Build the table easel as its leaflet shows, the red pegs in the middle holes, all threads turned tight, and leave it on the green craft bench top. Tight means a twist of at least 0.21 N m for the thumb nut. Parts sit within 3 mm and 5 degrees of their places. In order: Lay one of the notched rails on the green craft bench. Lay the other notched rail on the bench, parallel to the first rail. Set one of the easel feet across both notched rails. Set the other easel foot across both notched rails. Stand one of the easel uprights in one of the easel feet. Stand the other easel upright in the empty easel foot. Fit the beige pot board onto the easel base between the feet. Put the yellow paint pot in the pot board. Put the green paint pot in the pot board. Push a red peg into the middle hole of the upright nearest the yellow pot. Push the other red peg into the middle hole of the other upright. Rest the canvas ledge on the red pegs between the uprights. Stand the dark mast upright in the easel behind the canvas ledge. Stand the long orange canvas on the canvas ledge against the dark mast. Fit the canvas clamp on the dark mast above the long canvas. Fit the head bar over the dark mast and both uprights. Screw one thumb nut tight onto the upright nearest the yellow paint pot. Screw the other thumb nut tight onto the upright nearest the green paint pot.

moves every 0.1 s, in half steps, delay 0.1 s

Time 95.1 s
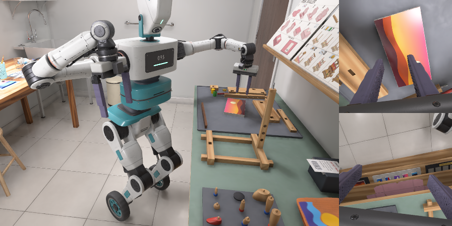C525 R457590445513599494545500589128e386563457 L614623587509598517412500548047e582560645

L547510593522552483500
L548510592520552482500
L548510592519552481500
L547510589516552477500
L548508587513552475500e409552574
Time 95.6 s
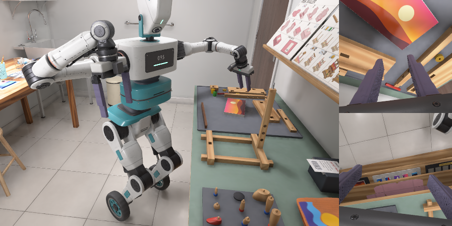C525 R457590446513599494545500589128e386563457 L627626613537590523446500584047e570568662

L549508585510552476500
L547510582508550475500
L542508579507548476500
L538508569504544477500e404532531
L531516553502534480500e425526520
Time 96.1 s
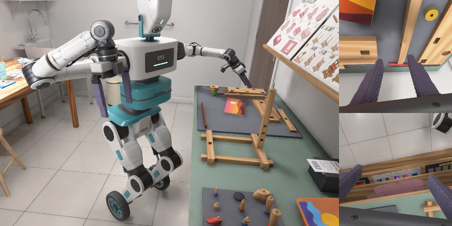C525 R457590446513599494545500589128e386563457 L640629636564577506491500600047e542580679

L521524538501524487500e452514511
L510528522500514493500e474506505
L504528509e490506501
L500516500
L500504500
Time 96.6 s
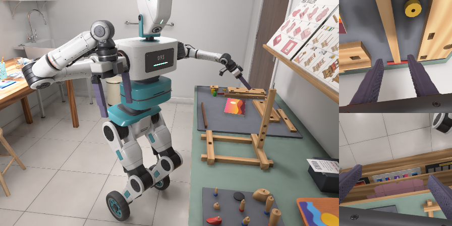C525 R457590446512599493545500589128e386563457 L643635643570571495507500600047e530585682

hold
hold
L503518499
L508536498
L507544497
L503542499e504510498
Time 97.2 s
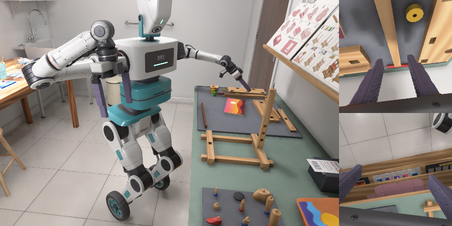C525 R457590446512599493545500589128e386563457 L644640643570571495506500600047e531585682

L500538500e502512497
L500534500e502510497
L500528500
L500520500
L500510500
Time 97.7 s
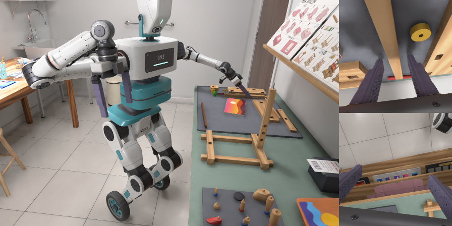C525 R457590446512599493545500589128e386563457 L645650643570571495506500600047e532587681

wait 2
L500500500500500500460
L500500500500500500460
L500500500500500500460
hold
L500500500500500500474
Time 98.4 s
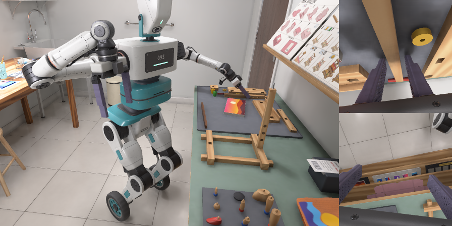C525 R457590446512599493545500589128e386563457 L645651643570571495507500600020e532587681

hold
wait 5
L500484500
L500466500
L498448499e492490505
L498436496e493494503
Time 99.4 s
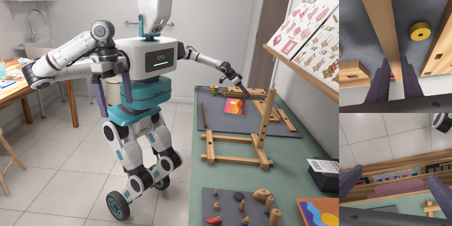C525 R457590446512599493545500589128e386563457 L645647643570571495506501600020e532586681

L489428484501490505500e509490501
L475424464500478512500e535488493
L460430439499464518500e570480481
L445438420497452524500e604466467
L438442414495446527500e625452447
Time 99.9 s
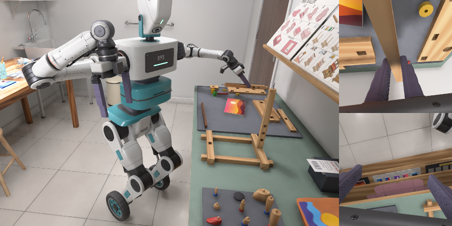C525 R457589446512599493545500589128e386563457 L637627633562578508486501599020e545580678

L435444410493444526500e622448436
L434446407489444526500
L433450406486446524500
L433458402484446523500
L434464400482444522500
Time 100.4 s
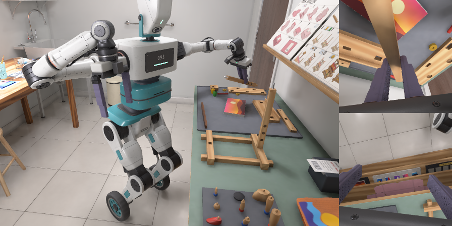C525 R457590445512599493545500589128e386563457 L621614610535590524443501582020e569567662

L435470398479444520500
L435476398476444516500
L436482396476444513500
L437488395474446512500e519472453
L441492392472446509500
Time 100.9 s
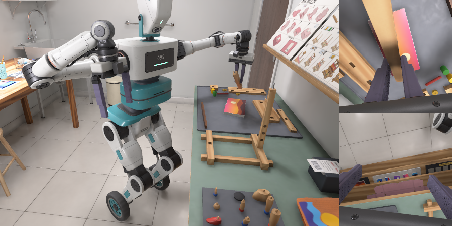C525 R457590446512599493545500589128e386563457 L603606583508598516409500542020e582556643

L443496393471444506500
L443500393470444503500
L444500392469444500500
L446498391469444498500e507480465
L448498392471444494500
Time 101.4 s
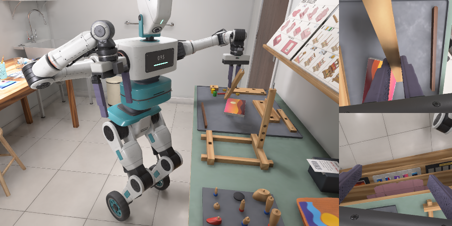C525 R457590446512599493545500589128e386563457 L587605554501600492400501491020e585552633

L450498393472444492500
L452498394471446490500
L453496395473446486500
L452496397475446483500e488448381
L453496400479446480500
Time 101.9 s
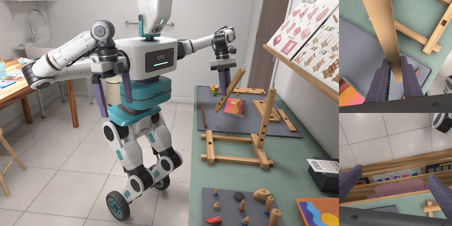C525 R457590446512599493545500589128e386563457 L573605525520594472418500442020e587544614

L454496402480446479500
L455494403483444478500
L456494406484446476500
L456496413487450476500
L459498424490454478500
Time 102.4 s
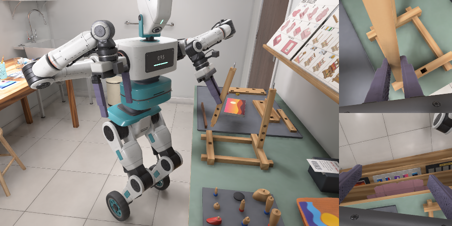C525 R457590445512599493545500589128e386563457 L561603498553582477459501409020e571532571

L464506439492462481500
L471516455495474485500
L487526476498486492500
L496528491
L501518498500500500500
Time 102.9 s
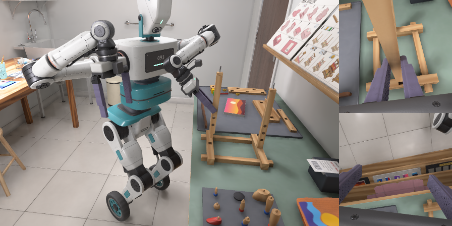C525 R457590445512599493545500589128e386563457 L552607483570571493489500401020e549539545

hold
hold
hold
L496508502
L495516501498502499500
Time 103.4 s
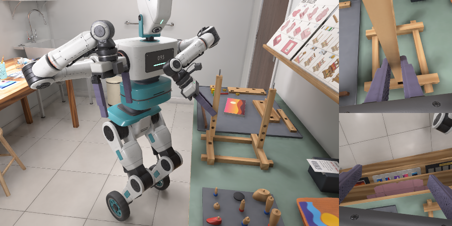C525 R457590446512599493545500589128e386563457 L552609483570571492489500401020e549539545

L496516500
L497510501
L499508502
L500506500
L498504499500496500500
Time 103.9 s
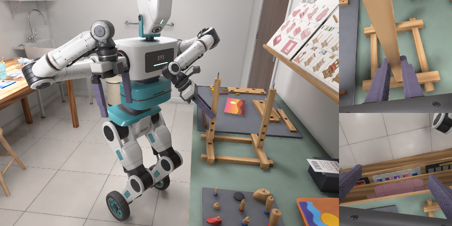C525 R457590446512599493545500589128e386563457 L552613483570571491488499401020e549541545

L498502499500494500500
L500502500501498498500
L502502501500504500500
L502502501500508500500
L502500501500506500500e503490507
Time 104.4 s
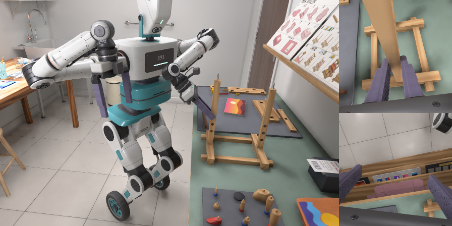C525 R457590446512599493545500589128e386563457 L552613483570570492489500401020e548541544

L499502502
L497502501500496500500
L498504499
L501506498
hold
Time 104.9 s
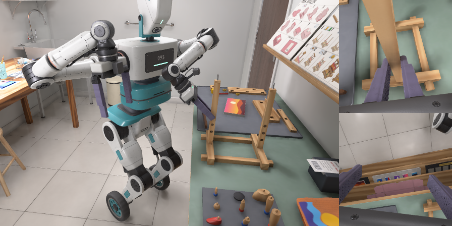C525 R457590446512599493545500589128e386563457 L552614483571570492489500401020e548541544

hold
hold
L500508500
L500518500
L500518500
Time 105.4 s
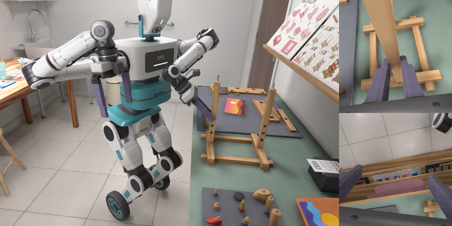C525 R457590446512599493545500589128e386563457 L552616483570570492489500401020e548541544

L500512500
L500506500
hold
hold
L500500500500500500514
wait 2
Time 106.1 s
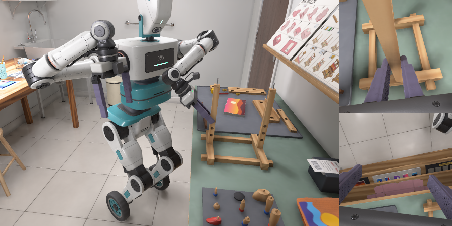C525 R457590446512599493545500589128e386563457 L552618483570571492489500401020e548543543

hold
hold
hold
hold
Le505510499
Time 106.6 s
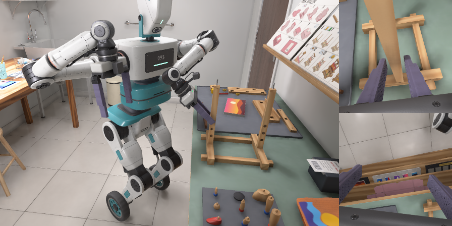C525 R457590446512599493545500589128e386563457 L552618483570570492489500401034e548543543

Le515526498
L497500501e517530499
L490490501e505514499
L477478503e494496499
L465466504
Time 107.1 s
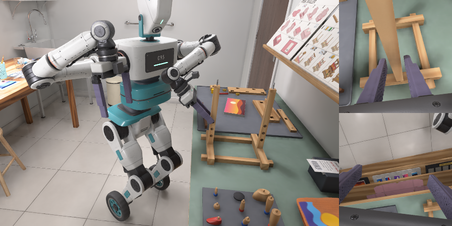C525 R457590446512599493545500589128e386563457 L550617483570571492489499401034e550548543

L457458509
L472454532501500503500e497462512
L494456561501500505500e516430540
L526468588502500508500e531406570
L548480606503498511500e555420591
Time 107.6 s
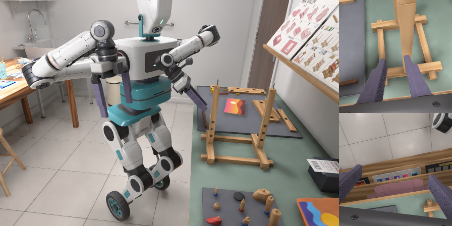C525 R457590445513599494545500589128e386563457 L544605493569572491488499401034e549537546

L560488613502498513500e577452602
L562490614502498513500
L562488614503498511500
L561488616504498512509
L561488616504498512500
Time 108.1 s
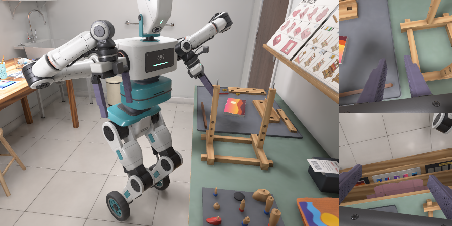C525 R457590446513599494545500589128e386563457 L560601524561579492488499401034e569524575

L560490613503498511517
L560490613503498511500e534528661
L561492616503498511509
L561496616503500511500
L561500616504500512508
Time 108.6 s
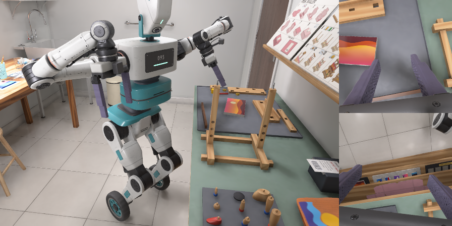C525 R457590446513599494545500589128e386563457 L578598558551586493488499401060e581536628

L561506616504498509500
L560512613504498509508
L560520613503498511500
L562526614503498511509
L559534615504500509500
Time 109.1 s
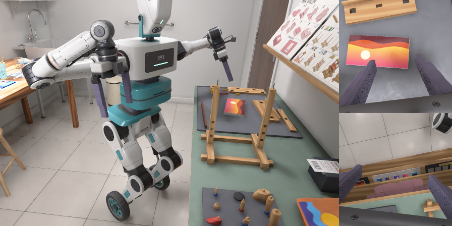C525 R457590446513599494545500589128e386563457 L593601586542591494489499401084e572561658

L559538612504500509508e427594556
L558544609504498509500e429570544
L556548608503498511509e430538539
L557550611504500509500e437520532
L558550609504500509508e452518522
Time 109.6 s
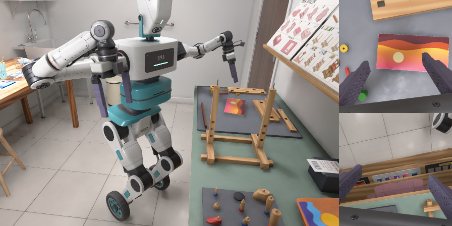C525 R457590446513599494545500589128e386563457 L609612615532595495489499401102e552582674

L558550609502498508500e467514513
L558552609502498508500e479506508
L555552610504500509500e491500504
L555552610504500509500e503496499
L556552608504498509500e515492495
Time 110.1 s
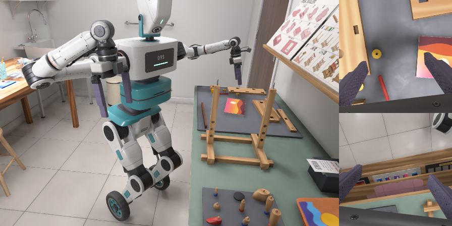C525 R457590446513599493545500589128e386563457 L624626644523597496489499401110e544585677

L556552608504498509500e527484490
L559548600503500507500e539474486
L560544590503500507500e551468477
L561530562504500505500e562466467
L562516533503500502500
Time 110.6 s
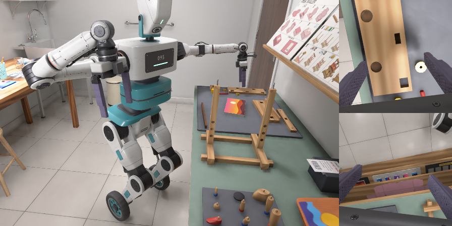C525 R457590446513599493545500589128e386563457 L640638670514599497490499401110e554579673

L553506513
L539502505
L524500503
hold
hold
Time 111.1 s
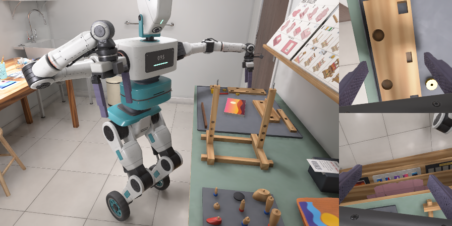C525 R457590445512599493545500589128e386563457 L651639672513599498489499401110e567570664

hold
L499520502
L499540502
L500544500
L500538500
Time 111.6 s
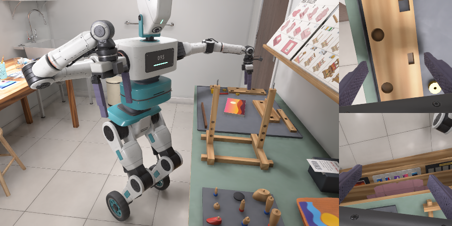C525 R457590446512599493545500589128e386563457 L650645672513599499489500401110e567571664

L500528500
L502520501
hold
L500502500
hold
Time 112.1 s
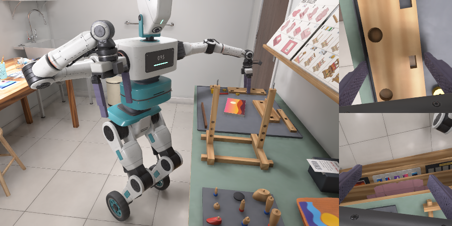C525 R457590446512599493545500589128e386563457 L651651672514599498489500401110e568570663

L500500500500500500460
L500500500500500500460
L500500500500500500460
hold
L500500500500500500490
L500500500500500500490
L500500500500500500490
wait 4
L500484500
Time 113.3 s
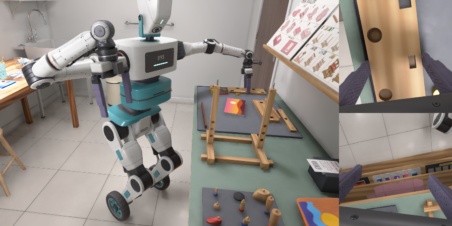C525 R457590446512599493545500589128e386563457 L651651672514599498489500401100e568570663

L499468497
L497452489
L492444479
L481452454
L469464428
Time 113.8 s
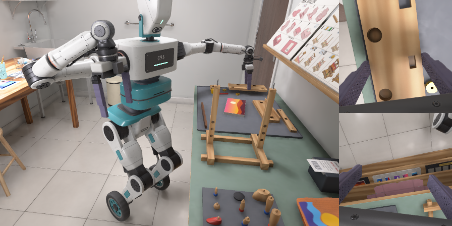C525 R457590446512599493545500589128e386563457 L650642670514599499489500401100e566571665

L461472406
L454476393
L451478387
L451480387
L452482385
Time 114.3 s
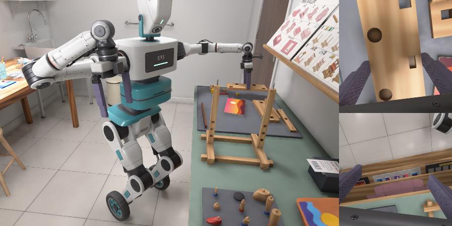C525 R457590446512599493545500589128e386563457 L638633642515599499490501401100e559574671

L452484382
L451488384
L451494384
L452500382
L452504382
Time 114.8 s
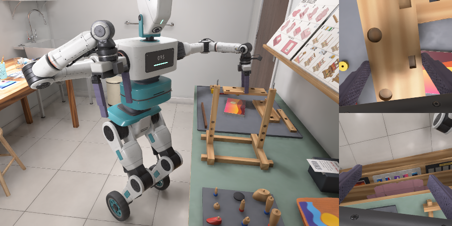C525 R457590446512599493545500589128e386563457 L626630613514599499490501401100e564571667

L451508384
Re500502500 L450510386e549472445
L451514387e550470437
L453518388e550470425
L452524390e549472410
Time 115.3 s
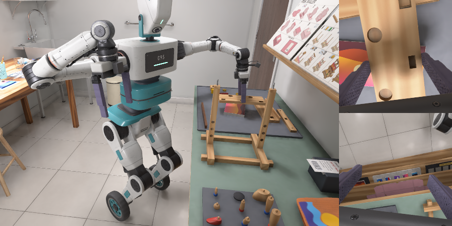C525 R457590446512599493545500589128e386563457 L611634578514599499490500401100e580562648

L454524391e544478407
L457522397e537486403
L462520405e528490410
L468518420e520494421
L473516440e512496437
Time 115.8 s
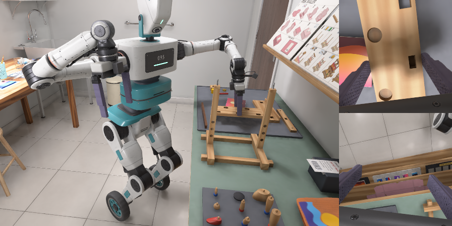C525 R457590446512599493545500589128e386563457 L600640552514599499490501401100e588559627

L483516462
L492516479
L496510491
hold
hold
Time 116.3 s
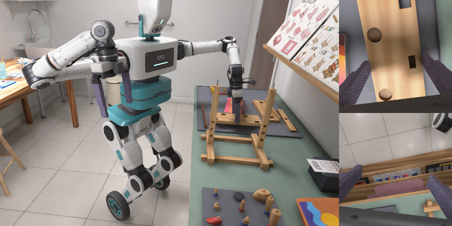C525 R457590446512599493545500589128e386563457 L596645542514599498489500401100e590559616

hold
L500518500
L500536500
L500532500
L502516501
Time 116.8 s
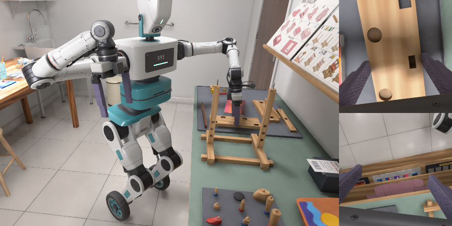C525 R457590446512599493545500589128e386563457 L596650543513599499489500401100e590561616

L500504500
hold
hold
L500500500502500501514
hold
hold
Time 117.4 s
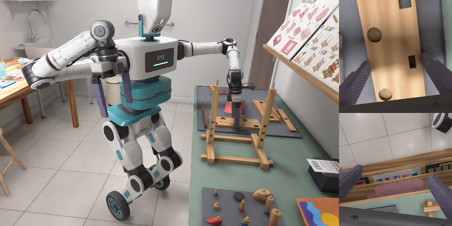C525 R457590446512599493545500589128e386563457 L596651542513599499489500401103e591562615

L499502502
hold
hold
L500492500
L500476500
L500458500498502499500
